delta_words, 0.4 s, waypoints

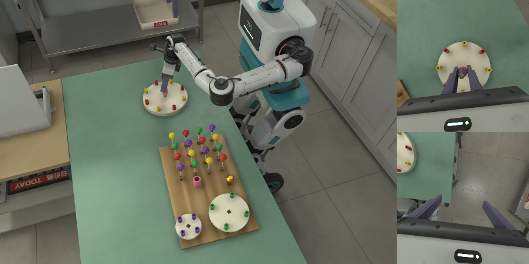R -131 916 1494, 0 100 0, -29 0 96, 128. L -157 1063 1090, -26 97 2, 8 0 100, 26. Base. Camera 1148, 0 79 62, 100 0 0

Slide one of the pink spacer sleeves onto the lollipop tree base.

R right 0 L down 23 tipaway 0 close 7
